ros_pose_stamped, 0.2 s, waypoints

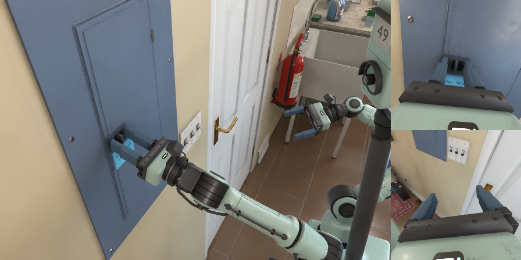R 190 -242 1196, 78 56 -26, 62 -73 29, 94. L 472 340 1470, 97 1 23, 1 -100 0, 40. Camera 80 723 1944, 36 -67 -65, -88 -47 -1
right_pose: {position: {x: 0.1903, y: -0.2419, z: 1.1957}, orientation: {x: -0.711, y: -0.355, z: -0.600, w: 0.096}}
right_gripper: {position: 0.0940}
left_pose: {position: {x: 0.4716, y: 0.3399, z: 1.4696}, orientation: {x: -0.619, y: -0.003, z: -0.785, w: 0.004}}
left_gripper: {position: 0.0398}

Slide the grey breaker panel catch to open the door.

right_pose: {position: {x: 0.1902, y: -0.2419, z: 1.1957}, orientation: {x: -0.711, y: -0.355, z: -0.600, w: 0.096}}
left_pose: {position: {x: 0.4719, y: 0.3396, z: 1.4696}, orientation: {x: -0.617, y: -0.002, z: -0.787, w: 0.005}}
